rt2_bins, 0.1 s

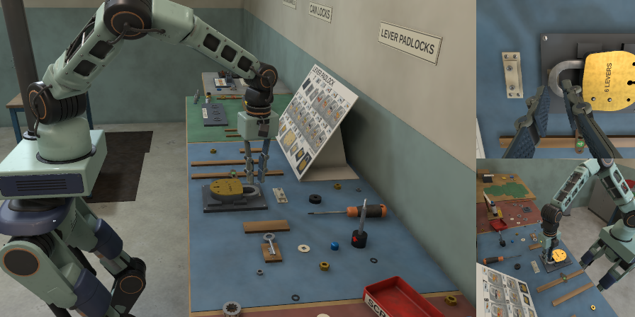R 536 -53 65, -1 0 -100, -96 -26 1, 20. Base. Camera 362 -1042 590, 11 90 -43, 99 -12 1

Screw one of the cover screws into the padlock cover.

0 135 129 128 127 126 169 217 128 128 128
